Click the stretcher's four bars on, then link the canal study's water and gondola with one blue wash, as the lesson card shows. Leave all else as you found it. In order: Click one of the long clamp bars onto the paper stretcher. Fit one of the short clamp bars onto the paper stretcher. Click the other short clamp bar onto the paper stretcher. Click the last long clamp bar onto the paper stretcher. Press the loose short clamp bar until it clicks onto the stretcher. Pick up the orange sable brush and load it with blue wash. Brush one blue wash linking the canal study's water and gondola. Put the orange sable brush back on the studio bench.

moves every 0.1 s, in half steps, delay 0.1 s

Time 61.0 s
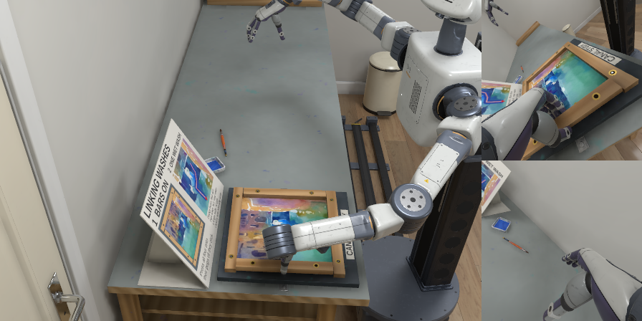C538 R523700686500600500401500489096t515488623i521606624m504606625r487607622l472604602e610688729 L529769479500600501490501401025t516473624i521434625m504434625r488434622l473437609e599714474

L499514502t504460481i500522492m501513495r501507498l500501500
L499512502m500513495
L502512501
L502514501
L500518500
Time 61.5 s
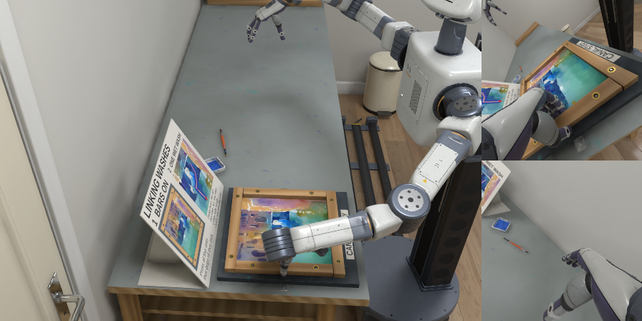C538 R523700686500600500401500489096t515488623i521606624m504606625r487607622l472604602e610688729 L528771479500600501489501401024t516472624i522434625m504434625r488435622l473438609e599715475

L500524500
L500528500
L500532500
L497504498500500500500
L498502499499500497500
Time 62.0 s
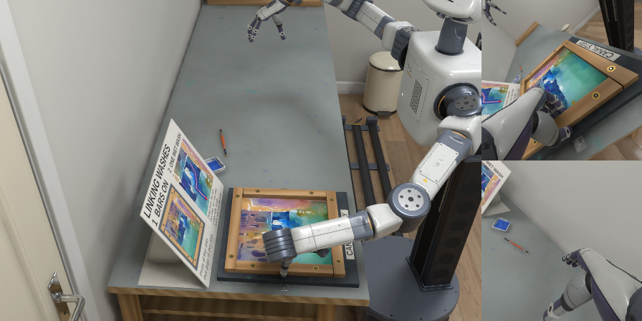C538 R524700686500600500401500489096t515488623i521606624m504606625r487607622l472604602e610688729 L529772480499600501489501401024t516473624i522435625m504435625r488435622l473438609e598715475

hold
hold
hold
hold
hold
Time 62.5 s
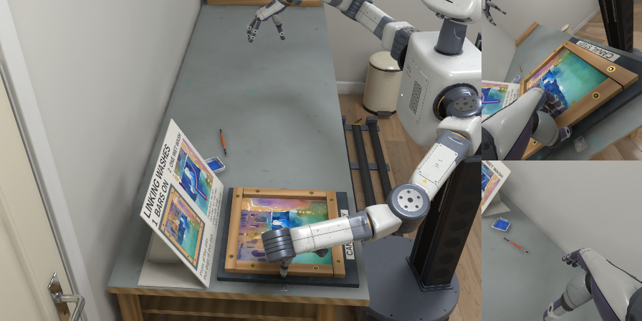C538 R523700686500600500401500489096t515488623i521606624m504606625r487607622l472604602e610688729 L528772479500600501489501401024t516473624i522434625m504435625r488435622l473438609e598715475

L500500500
L500496500
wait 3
Rm500499500
Ri498500500m500485500r500492501l500499501
Ri496500500m500453485r500462496l502480507
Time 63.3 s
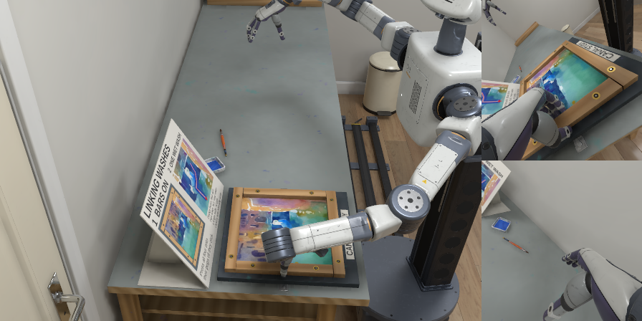C538 R523700686500600500401500489096t515488623i521606624m504605625r487606622l472604602e610688729 L528772479500600501489501401024t516473624i522434625m504435625r488435622l473438609e599715475

Ri495500500m501446465r502438471l505448498
Rm502461454r502448450l507439471
Ri498500500m502484466r503476452l505461452
Rl502488465
Rl500501484
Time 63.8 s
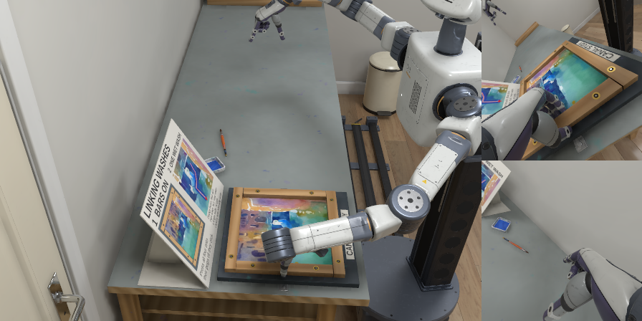C538 R523700686500600500401500489072t515488623i516605624m506544577r490540570l479538569e610688729 L528772479500600501489501401024t516473624i522434625m504435625r488435622l473438609e599715475

hold
Rm500500499l500501497 L500500500
hold
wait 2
R485524482t500509502i500491502 Lt502474491i499513496m500508497r500504499
R467548461t500512502i500489502 Lt500495499i500502500m500501500r500501500
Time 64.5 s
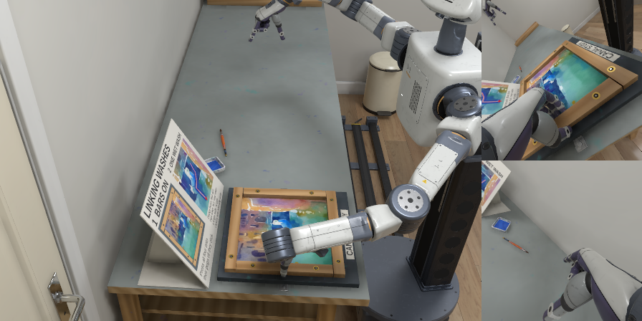C538 R523700686500600500401500489071t515488623i515605624m506544574r490540566l478539560e609688728 L528772479500600501489501401024t516473624i522434625m504435625r488435622l473438609e598715475

R452570443500498500500t500513501i500487500 L500498500t500502500i500498500m500498500r500498500l500498500
R445578435t500509498i500489494 Lt500503500i500496500m500496500r500496500l500496500
R443582431500498500500t500509492i500489488 Lt500508500i500492500m500492500r500493500l500489500
R441584430500498500500t500511485i501489484 Lt499508500i500492500m500493500r500492500l500488500
R441584430t501510484i501490488 L500496500t499504500i499497500m500496500l500491500
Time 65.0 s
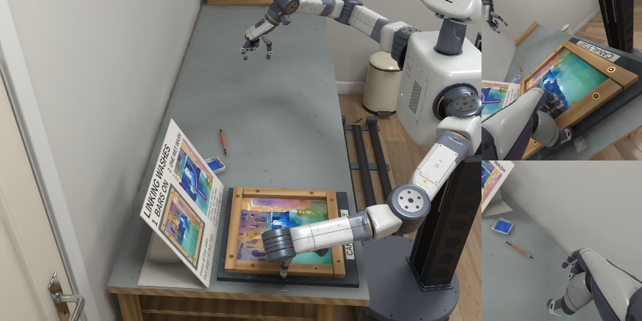C538 R512716673501600500401501488043t515506622i515584619m506544574r490540566l478539560e600691724 L529771479500600500489501401034t516478624i522429625m504430625r488431622l473433609e599715475

R443584431499498502500t501511489i501490494 L500488500
R443584431499498502500t501511496i501491499 L501460498500498500500t500499500
R444584432t501512499i501495500 L505432496500492500500t500499500l500499500
R443582431502498501500i501495500 L510410490500482500500t500499500
R443584431502496501500t499498499i500497499r500501499 L519408483500470500500
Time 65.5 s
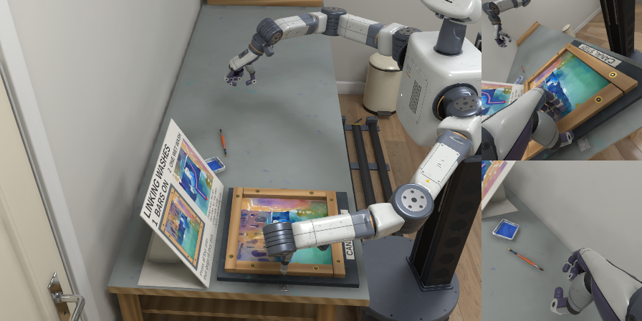C538 R498736656501600500401501487017t517524607i517569608m506544574r490540566l478539560e585698714 L529765479500600500491500400041t515482624i521426625m504426625r488425622l473424609e600713473

R444584432t500505496i502488495m500500498r500501498l501500498e448528441 L522420478500460500500
R447588436499498502500t500499500i500498500m499500500r499500500l501500500 L524438474500456500500
R454596447t501502501m500500501r500500501 L524454474500456500500e564480460
R465604460t501503500i500498500m500500501r499500500l500499500 L524460474502458501500e564480465
R479598477t500501500i499502501r500500501l500499500 L525462475502458501500e564480467
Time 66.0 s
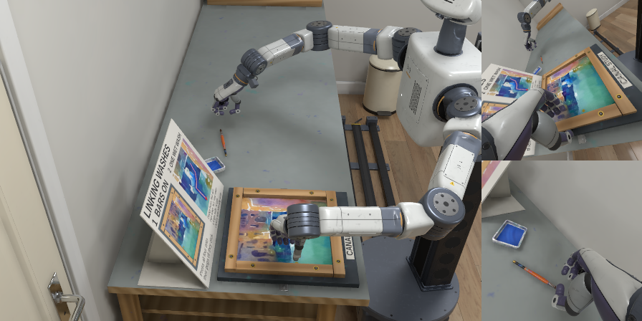C538 R485757640501600500401501484011t517528606i518563607m506544574r490540566l479539559e572706699 L534747474500600500522500402040t515481624i521426625m504426625r488425622l473423609e614707462

R490580490 L525464475500456500500e567480471
R498546499 L525464475500456500500
R500520500i500501500l500501500 L523464476500458500500
L521468480500464500500
Rr500500499 L516476484500470500500
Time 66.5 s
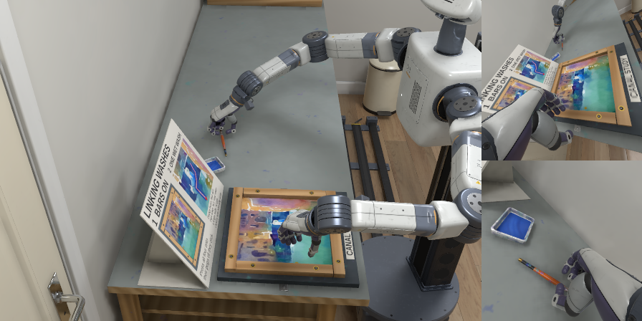C538 R482773637500600500401500485010t517529606i518565608m506544574r490540567l479539560e570713693 L540737468500600500557500418040t515481624i521426625m504426625r488425622l473423609e631701455

L510486490500482500500
hold
hold
hold
hold
R502516501500498500500
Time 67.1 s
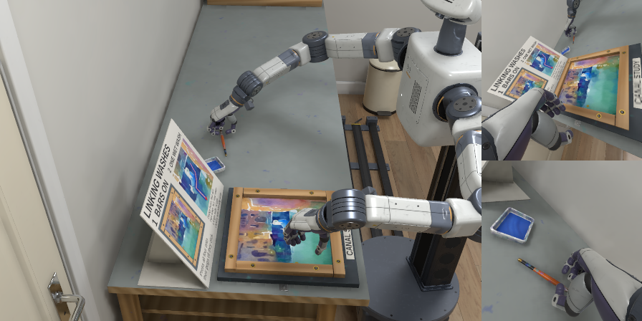C538 R482773637500600500401500485010t517529606i518565608m506544574r490540566l478539559e570713693 L542735466500600500566500425040t515481624i521426625m504426625r488425622l473423609e634700454

R499532502
R499542502
R497536501
R500526500
R501516498
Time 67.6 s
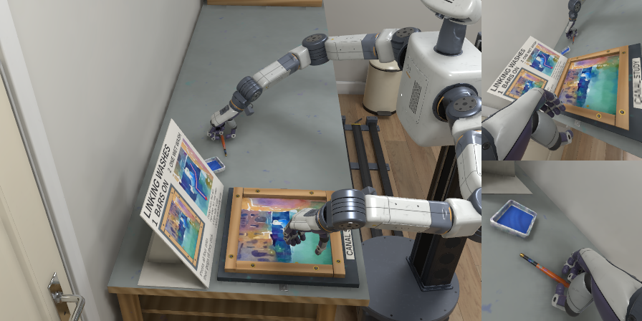C538 R482780638500600500401500484010t517529606i518565608m506544574r490540566l478539559e570716692 L542735466500600500566500425040t515481624i521426625m504426625r488425622l473423609e634700454

R500508500
hold
hold
Rt500505500i500496501
hold
Ri500496501
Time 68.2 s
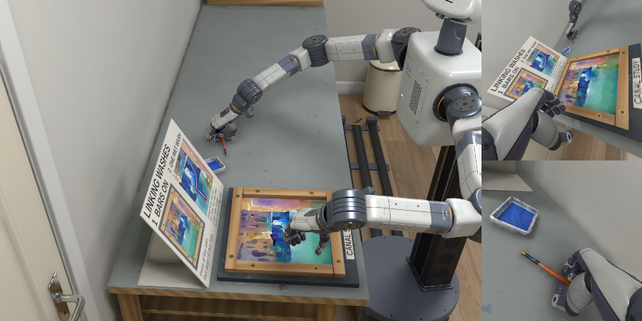C538 R482782637500600500401500484009t517530606i518564607m506544574r490540566l478539559e570717692 L542735466500600500566500425040t515481624i521426625m504426625r488425622l473423609e634700454

Ri500495500
Rt500501500
Rt500502500i500495500
Rt500503500i500496500
Rt501502499i501497499
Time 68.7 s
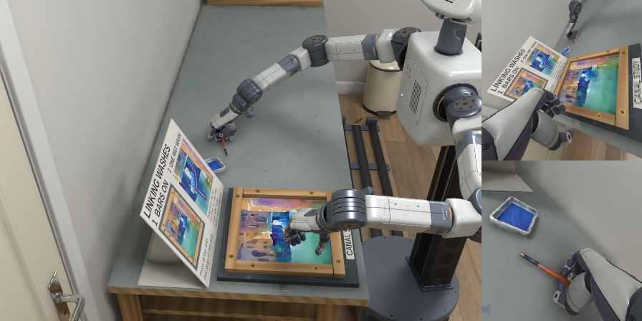C538 R482781637500600500401500484001t517535606i518558608m506543574r490540566l478539559e570716692 L542735466500600500566500425040t515481624i521426625m504426625r488425622l473423609e634700454

Rt502509495i502491495m500500497r500501498l501500498
Rt502515490i503485490r500500497
Rt502516490i503485490m500500497r500500497l501500497
R503504499t502517490i503484490m500500497r500500497
Rt502516492m500500497r500500497l500500498
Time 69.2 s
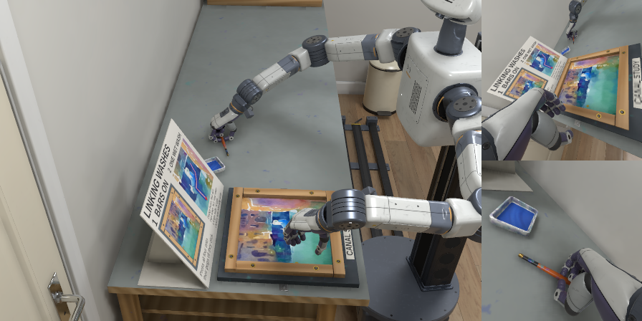C538 R482782637500600500401500484000t518537604i519556606m506544571r490540563l479540557e570717692 L542735466500600500566500425040t515481624i521426625m504426625r488425622l473423609e634700454

Rm500500497r500500497l500500498
Rm500500497r500500497l500500498
hold
Rm500500497r500501497l500501498
hold
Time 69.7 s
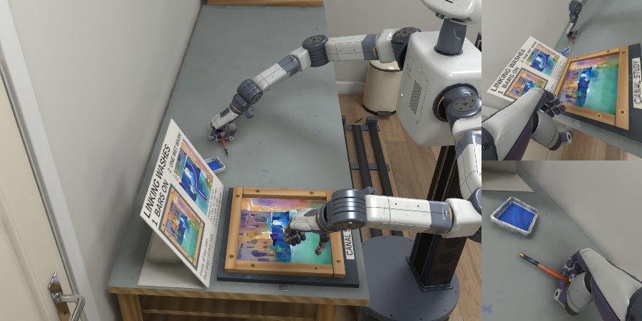C538 R482782637500600500401500484000t518537605i519557607m506544566r490540559l479540554e570717692 L542735466500600500566500425040t515481624i521426625m504426625r488425622l473423609e634700454

R501502503
R501492503m500501498r500501499l500501499
R500478500
R498454499
R499436497498500499500i504483489r499501499l500501499
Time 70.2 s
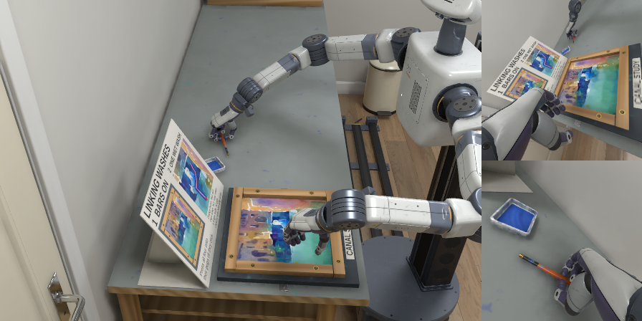C538 R482778637500600500401500484000t517537605i519556607m506545563r490542557l478541552e570715693 L542735466500600500566500425040t515481624i521426625m504426625r488425622l473423609e634700454

R498422487489502499500
R494420474477504496500
R490438460466508495500
R489464455462508495500
R489482450459510495500
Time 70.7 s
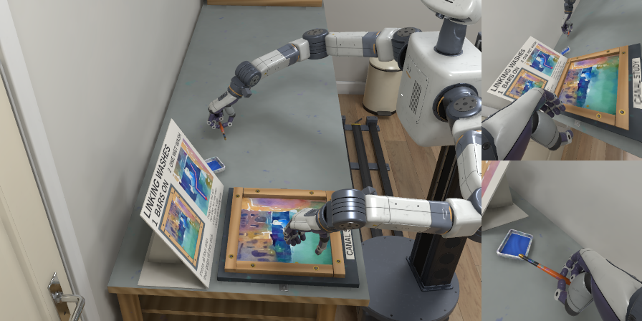C538 R481762630502598481401500488000t517537605i519556607m506545563r490542556l478542551e570711693 L542735466500600500566500425040t515481624i521426625m504426625r488425622l473423609e634700454

R489488450459510495500
R488486452458510497500
R489486450457508499500
R491488451457508499500
R491488451457510499500
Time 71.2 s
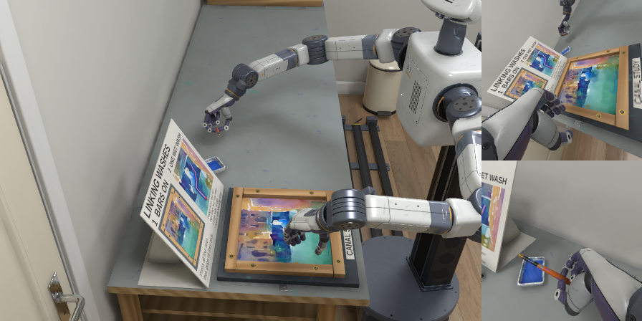C538 R478759617502586448400500495000t517537605i519556607m506545563r490542556l478542551e570716691 L542735466500600500566500425040t515481624i521426625m504426625r488425622l473423609e634700454

R491488451457510499500
R490490448459510500500
R490490448459510500500
R492490449458508502500
R493490448458508502500
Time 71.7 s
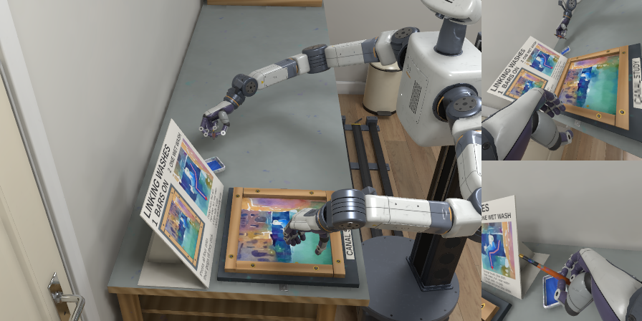C538 R476755603498563422400500503000t517537605i519556607m506545563r490542556l478542551e570724686 L542735466500600500566500425040t515481624i521426625m504426625r488425622l473423609e634700454

R492492449457510503500
R491492447459510504500
R492500449460510505500
R494518458469508503500
R496538470477506501500
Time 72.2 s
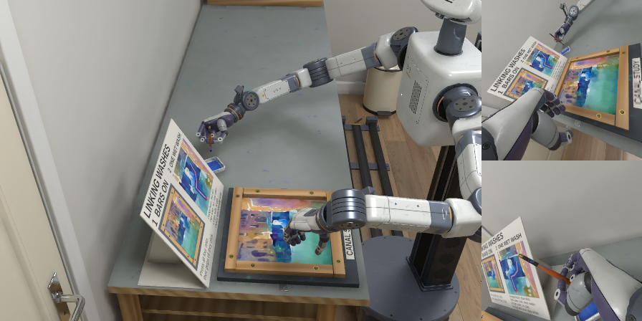C538 R474753592491536407400500510000t517537605i519556607m506545563r490542556l478542551e572733680 L542735466500600500566500425040t515481624i521426625m504426625r488425622l473423609e634700454

R496532486
R498516495495502502500
hold
L500500500
hold
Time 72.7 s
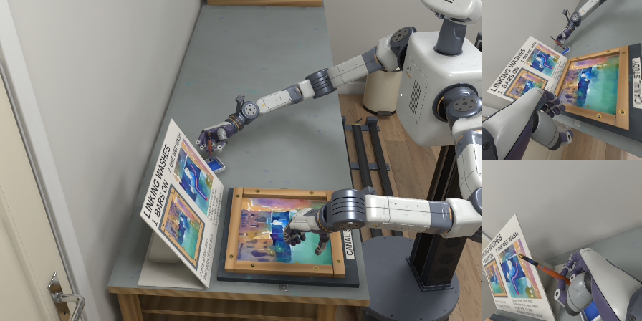C538 R473757589489528405401500512000t517537605i519556607m506545563r490542556l478542551e574740673 L542735466500600500566500425040t515481624i521426625m504426625r488425622l473423609e634700454

R502508501
R503520504
R505530503
R503528502
R502522501
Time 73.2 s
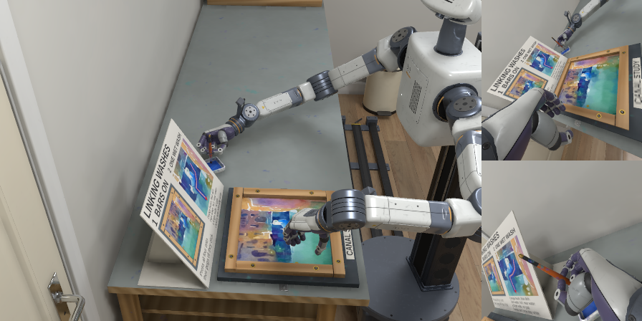C538 R474762589489529405401500512000t517537605i519556607m506545563r490542556l478542551e576743671 L542735466500600500566500425040t515481624i521426625m504426625r488425622l473423609e634700454

R502516501
R502512501
R500506500
hold
hold
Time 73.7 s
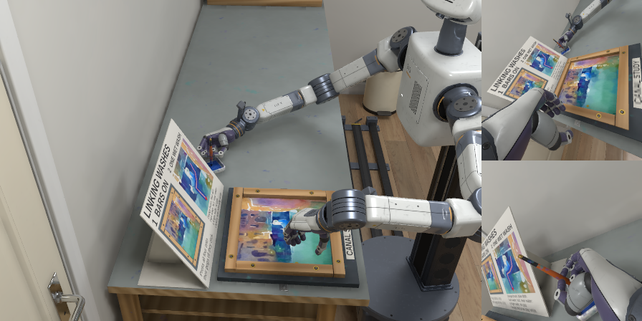C538 R474764589489528405401500512000t517537605i519556607m506545563r490542556l478542551e576745670 L542735466500600500566500425040t515481624i521426625m504426625r488425622l473423609e634700454

R499486502501500498500
R499456502
R507424492502496501500
R524412474503490499500t503515492i504483488r500501500
R545428452504484500500
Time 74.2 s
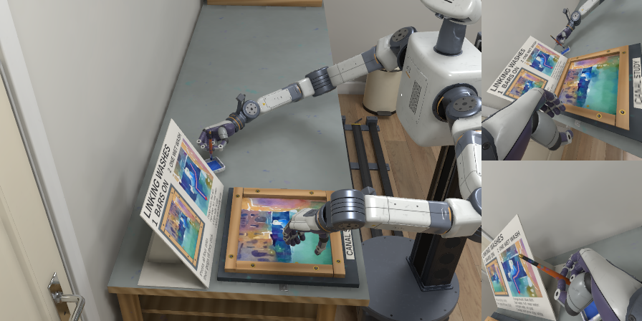C538 R475755588490529405401500510000t517537605i519556607m506545563r490542556l478542551e574739674 L542735466500600500566500425040t515481624i521426625m504426625r488425622l473423609e634700454

R562462431507478499500
R574492418509472500500
R578500411509470500500
R581502410509470500500
R581500410509470500500
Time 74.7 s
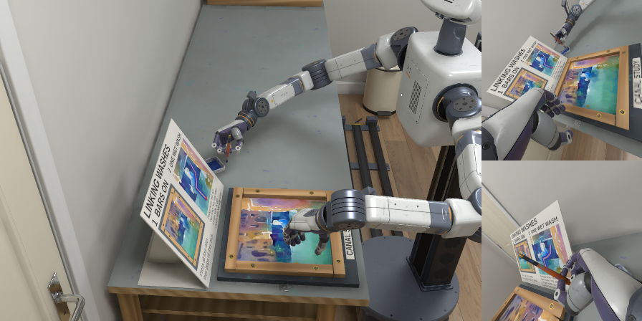C538 R493748569511536407401500488000t518537605i519556607m506545563r490543556l478542551e570733675 L542735466500600500566500425040t515481624i521426625m504426625r488425622l473423609e634700454

R581502410509470500500
R581500410508470502500
R581500410508470502500
R581500410508470502500
R580502412510470503500
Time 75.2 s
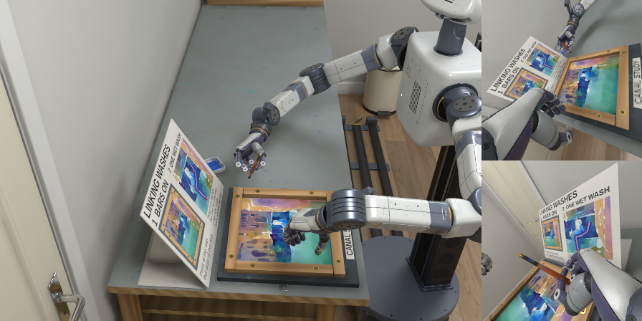C538 R512748549530542415406500466000t518537605i519556607m506545563r490543556l478542551e568733668 L542735466500600500566500425040t515481624i521426625m504426625r488425622l473423609e634700454

R578502411509470505500
R577508412509470505500
R576520414507472504500
R563538430505478503500
R538556457503486502500
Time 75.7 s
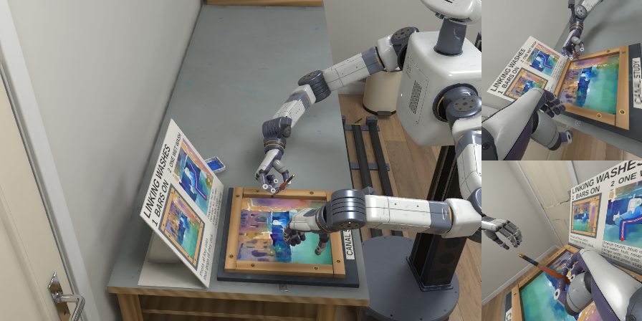C538 R531751529548549427417500445000t518537605i519556607m506545563r490543556l478542551e565733653 L542735466500600500566500425040t515481624i521426625m504426625r488425622l473423609e634700454

R516552484
R504530497
hold
hold
hold
R498508495498500499500
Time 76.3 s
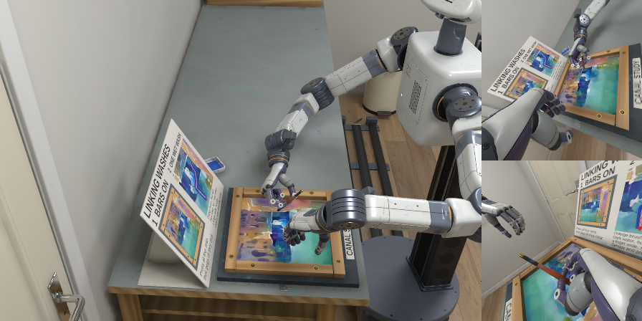C538 R535759525551550430419500441000t518537605i519556607m506545563r490543556l478542551e568737647 L542735466500600500566500425040t515481624i521426625m504426625r488425622l473423609e634700454

R499518490497500498500
R500522491
R501516494
R506508497t502515493i504483487
R515504494
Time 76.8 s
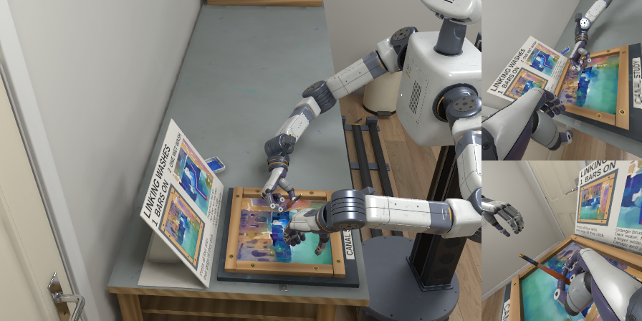C538 R535762524551548429419500441000t518537605i519556607m506545563r490543556l478542551e569739645 L542735466500600500566500425040t515481624i521426625m504426625r488425622l473423609e634700454

R520502493
R520500493
R520500493
R518500492
R514500487
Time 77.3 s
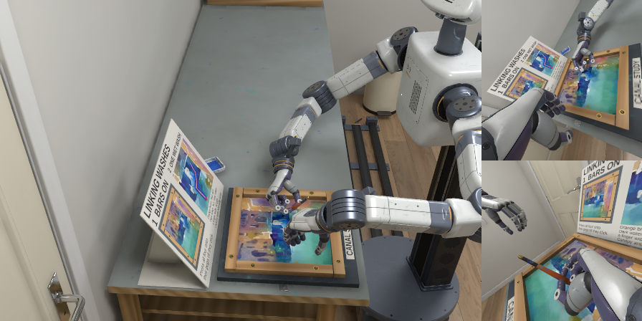C538 R539763522551548429419500441000t518537605i519556607m506545563r490543556l478542551e569739645 L542735466500600500566500425040t515481624i521426625m504426625r488425622l473423609e634700454

R510500483
R508500482
R508500482
R505500482
R505500482
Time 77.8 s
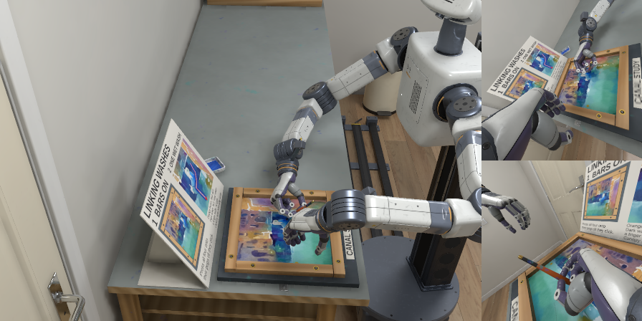C538 R542763519551548429419500441000t518537605i519556607m506545563r490543556l478542551e569739643 L542735466500600500566500425040t515481624i521426625m504426625r488425622l473423609e634700454

R505500480
R504500477
R502500476
R504500477
R511500485
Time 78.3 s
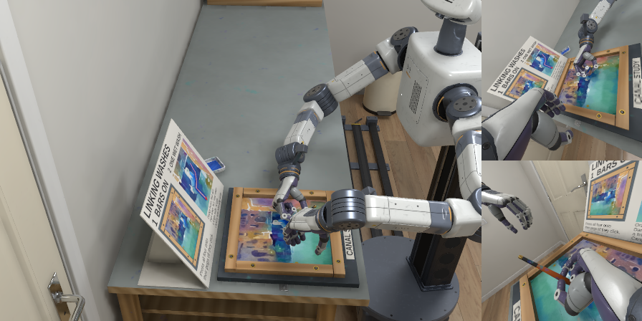C538 R543763513551548429419500441000t518537605i519556607m506545563r490543556l478542551e570739637 L542735466500600500566500425040t515481624i521426625m504426625r488425622l473423609e634700454

R519500495
R522500501
R524500502
R524500502
R524500502
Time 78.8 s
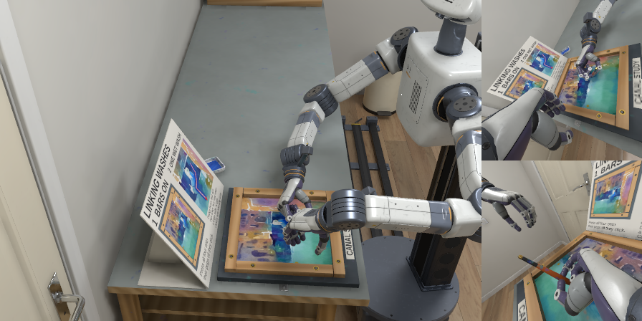C538 R547763512551548429419500441000t518537605i519556607m506545563r490543556l478542551e570739639 L542735466500600500566500425040t515481624i521426625m504426625r488425622l473423609e634700454

R524500502
R524500502
R524500502
R521500503
R513498501
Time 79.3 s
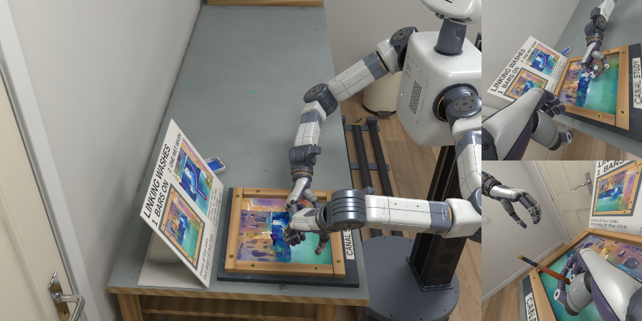C538 R552763512551548429419500441000t518537605i519556607m506545563r490543556l478542551e570740641 L542735466500600500566500425040t515481624i521426625m504426625r488425622l473423609e634700454

R506494501
R500484500
R500474500
R500456500
R500448500
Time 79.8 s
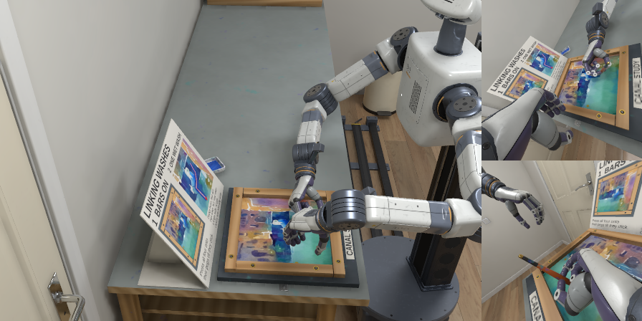C538 R554759513551548429419500441000t518537605i519556607m506545563r490543556l478542551e569739642 L542735466500600500566500425040t515481624i521426625m504426625r488425622l473423609e634700454

R500460500
hold
hold
hold
R490482517503502502500
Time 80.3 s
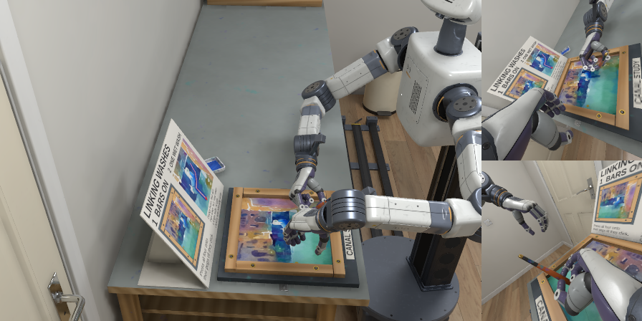C538 R554753513551548429419500441000t518537605i519556607m506545563r490543556l478542551e568737642 L542735466500600500566500425040t515481624i521426625m504426625r488425622l473423609e634700454

R478466538509504505500
R461470570513508510500
R449492591518510513500
R441506605520512514500
R441508605523512513500
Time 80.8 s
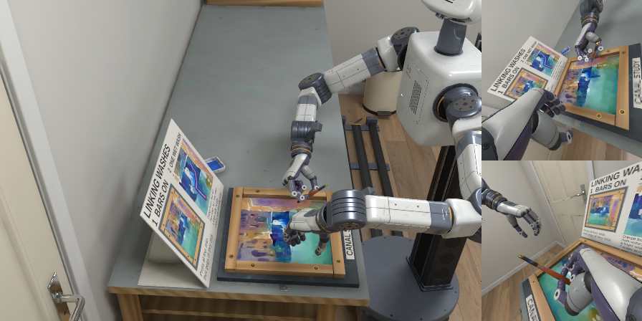C538 R546749527544558432416500446000t518537605i519556607m506545563r490543556l478542551e565732655 L542735466500600500566500425040t515481624i521426625m504426625r488425622l473423609e634700454

R442508603523512513500
R442506603523512513500
R442508603523512513500
R441508605524512511500
R441510605524512511500
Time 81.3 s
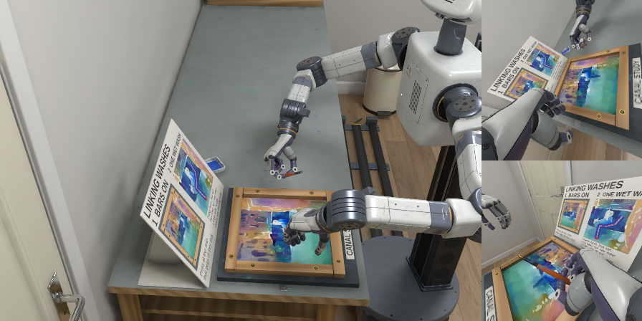C538 R533751549531573439411500455000t518537605i519556607m506545563r490543556l478542551e564726670 L542735466500600500566500425040t515481624i521426625m504426625r488425622l473423609e634700454

R441508605525512509500
R442510603525512509500
R441508600525512509500
R442510603525512509500
R439508604525512509500
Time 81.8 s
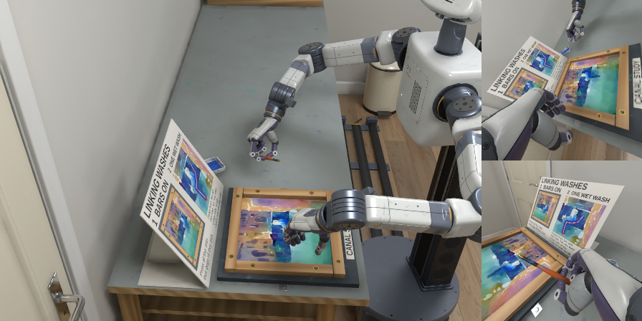C538 R518754575519586452407500464000t518537605i519556607m506545563r490543556l478542551e566718683 L542735466500600500566500425040t515481624i521426625m504426625r488425622l473423609e634700454

R439510604524512507500
R440510602526512508500
R440510602526512508500
R440510602526514508500
R439508604524514507500
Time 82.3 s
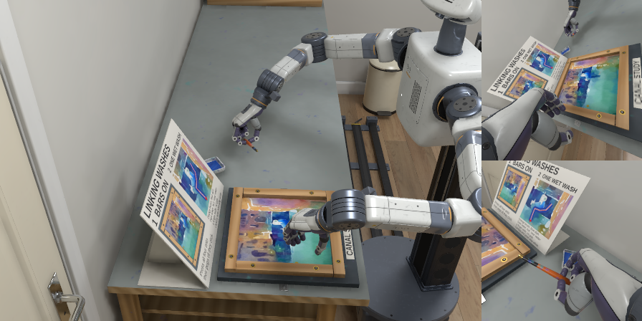C538 R503757600509595469404500473000t518537605i519556607m506545563r490543556l478542551e569712692 L542735466500600500566500425040t515481624i521426625m504426625r488425622l473423609e634700454

R439510604525512505500
R439510604527512506500
R441516600527512506500
R447536590523512504500
R454558577520510502500
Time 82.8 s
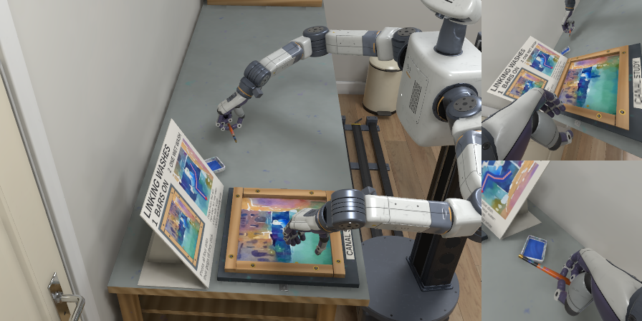C538 R487760628501600491401500485000t518537605i519556607m506545563r490543556l478542551e570708695 L542735466500600500566500425040t515481624i521426625m504426625r488425622l473423609e634700454

R470572550512506502500
R486572524508504502500
R497546505
R500520500
R500502500
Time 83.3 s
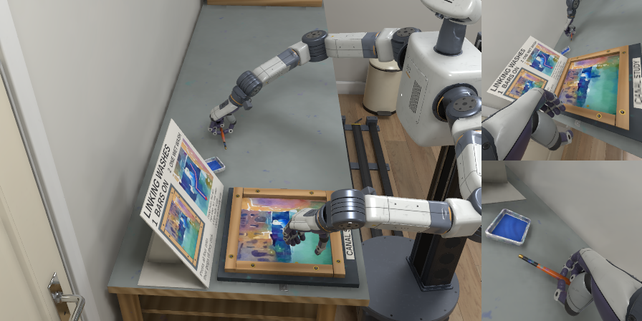C538 R482774637500600498401500489000t518537605i519556607m506545563r490543556l478542551e570712693 L542735466500600500566500425040t515481624i521426625m504426625r488425622l473423609e634700454

hold
hold
R500520500
R500538500498502499500
R502544501
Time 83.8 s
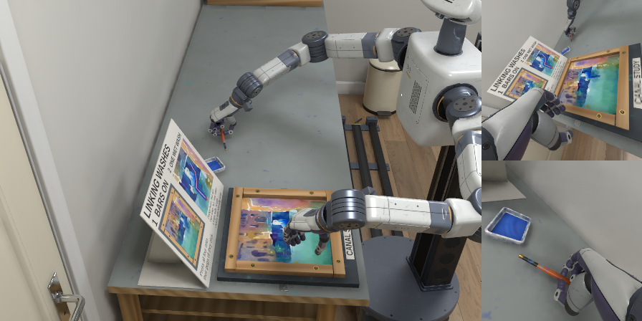C538 R482775637500600499401500489000t518537605i519556607m506545563r490543556l478542551e570713693 L542735466500600500566500425040t515481624i521426625m504426625r488425622l473423609e634700454

R500530500t502511495i503486491
R500514500t501504498i501495497
Rt500499500i500501500
Rt500497501i500503500
Rt500496501i500505500
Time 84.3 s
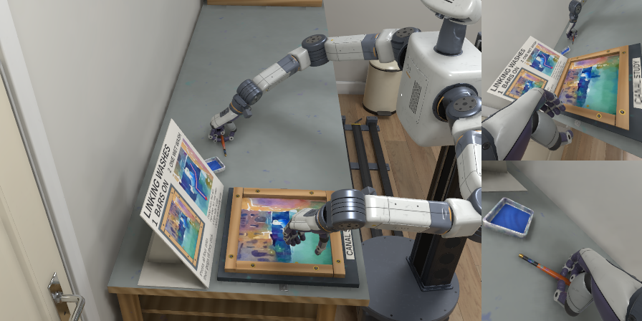C538 R482782637500600498401500490001t518535606i519557607m506545563r490543556l478542551e570716691 L542735466500600500566500425040t515481624i521426625m504426625r488425622l473423609e634700454

Rt500491501i499509500m500499505r500498504l501498503
Rm500498507r500499503l501497504
Rt500494501i499504500m500499509r500498506l500499503
Rt499497500m500500506r500500504l500500502
Rm500501504r500500504l500500502
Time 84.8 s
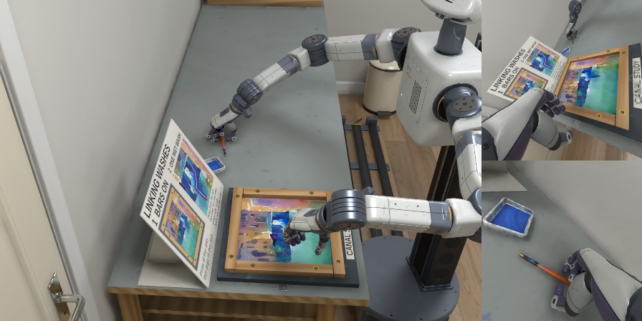C538 R482781637500600498401500490014t517526607i518567607m506543570r490541560l478540554e570716691 L542735466500600500566500425040t515481624i521426625m504426625r488425622l473423609e634700454

Rr500500502
Rt500501500r500500502l500500502
Rm500500501r500500502
Rt500502499i500499500r500499502l501499503
Rt501506498i501495498m500500498r500500499l501499501
